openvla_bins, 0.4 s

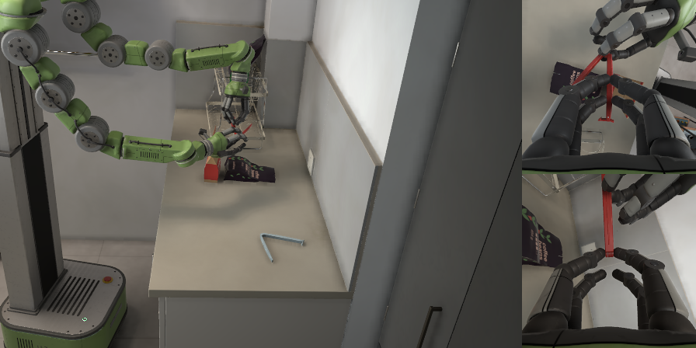R -75 -127 1987, 73 -23 64, 32 -71 -62, 9, tips 18 -12 147, 18 14 147, -18 12 146, -18 -12 146. L -100 -200 2028, -12 98 18, -93 -4 -37, 0, tips 18 7 146, 18 -6 146, -18 -10 146, -18 12 146. Base. Camera 1086, 9 -87 -49

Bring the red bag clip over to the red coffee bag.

128 128 128 128 128 128 0 128 136 125 128 116 123 128 120 124 128 136 124 128 128 128 128 128 128 0 128 128 128 128 128 128 128 128 128 128 128 128 128 128 128
